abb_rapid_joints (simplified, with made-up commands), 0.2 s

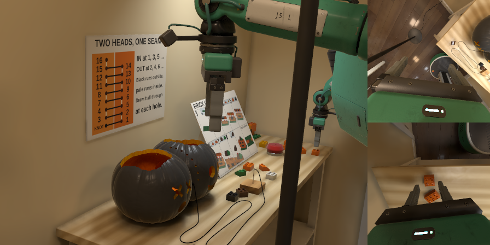R joints 68 136 -125 109 -90 38 -10, -9 -682 818, 0 -1 -100, 36 93 -2, 49. L joints 118 63 -106 96 104 -98 33, 567 418 1164, 0 0 -100, 0 -100 0, 110. Torso joints 665. Base. Camera 636 1219 1345, -2 -97 -24, -100 1 5
T_ROB_R: MoveAbsJ [68.3,136.1,-124.7,109.2,-90.5,37.9,-10.4], v10, fine, tool0;
T_ROB_R: g_MoveTo 49.5;
T_ROB_L: MoveAbsJ [118.4,63.2,-105.7,96.4,103.7,-98.4,32.5], v10, fine, tool0;
T_ROB_L: g_MoveTo 110.0;
Set_torso [664.8];
Set_base [0.0,0.0,0.0];

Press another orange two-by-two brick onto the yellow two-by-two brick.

T_ROB_R: MoveAbsJ [66.5,134.2,-126.0,108.5,-89.7,34.8,-5.5], v60, fine, tool0;
T_ROB_L: MoveAbsJ [118.5,63.2,-105.6,96.4,103.7,-98.5,32.5], v10, fine, tool0;
Set_torso [663.4];
